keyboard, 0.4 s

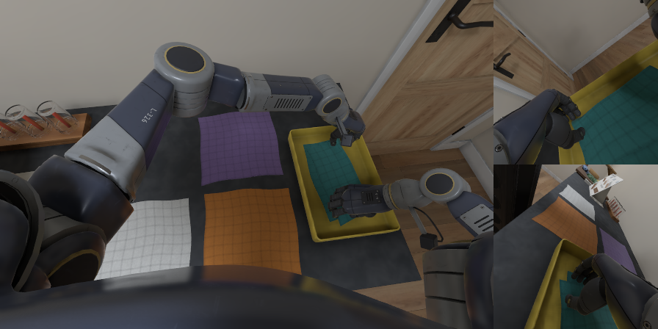R 274 622 145, -1 100 0, -100 -1 9, 32, tips 15 23 125, 21 70 125, 4 70 125, -13 71 122, -27 72 109. L 284 582 357, 0 100 0, -98 0 -20, 22, tips 15 -28 124, 21 -65 125, 4 -65 126, -13 -66 122, -28 -68 109. Base. Head 6 64. Camera 651, 0 90 43, 100 0 0

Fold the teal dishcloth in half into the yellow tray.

R> a15 s8 e8
